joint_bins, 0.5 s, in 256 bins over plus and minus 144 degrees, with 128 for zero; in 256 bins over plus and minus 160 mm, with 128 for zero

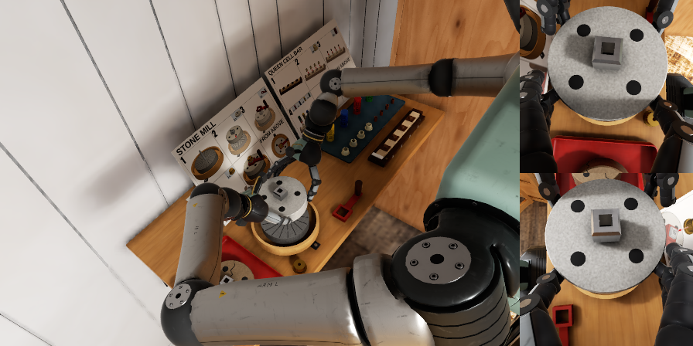R joints 47 34 -56 84 -68 -7 122, 558 -59 154, 5 59 -80, 100 -2 4, 107, tips 0 -61 144, 23 78 145, 0 64 145, -23 78 145. L joints 66 37 -88 86 -49 7 133, 560 46 154, 3 -60 -80, -100 0 -4, 109, tips 0 62 144, 23 -81 144, 0 -64 145, -23 -78 145. Torso joints 904. Base. Camera 72 479 1038, 50 -44 -74, -75 -65 -13

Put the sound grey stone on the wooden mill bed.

127 127 127 126 130 128 126 187 128 128 128 128 128 128 128 128 128 128 128 128 126 127 127 126 129 128 126 190 128 128 128 128 128 128 128 128 128 128 128 128 128 128 128 128
